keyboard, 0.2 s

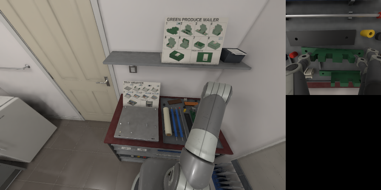R 533 834 539, 0 100 0, 14 0 99, 125, tips 0 -77 177, 30 100 173, 0 72 179, -30 100 173. Base. Camera 892, 0 69 72, 100 0 0

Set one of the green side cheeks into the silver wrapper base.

> a1 r19 x15 index 0 -2 1 ring 0 -2 1
